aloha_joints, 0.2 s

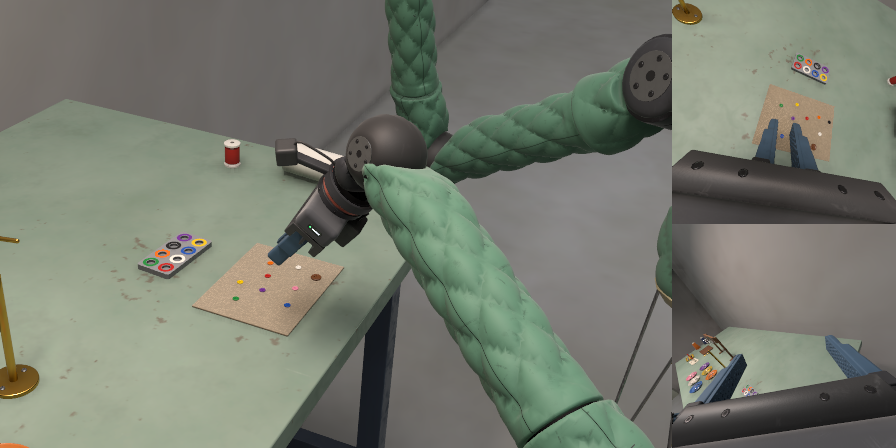R joints 20 50 48 128 -121 88 16, 540 -686 366, 98 -9 -18, -12 -98 -16, 110. L joints 72 17 -64 108 -119 80 39, 735 -197 106, 35 -51 -78, -72 -69 13, 18. Torso joints 473. Camera 1101 670 683, -39 -77 -50, -90 42 5
[1.263, 0.296, -1.123, 1.886, -2.082, 1.388, 0.677, 0.16, 0.347, 0.875, 0.834, 2.228, -2.115, 1.541, 0.274, 1.00, 0.473]

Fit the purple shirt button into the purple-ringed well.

[1.287, 0.205, -1.195, 1.803, -2.135, 1.463, 0.751, 0.16, 0.348, 0.875, 0.834, 2.229, -2.114, 1.541, 0.275, 1.00, 0.473]
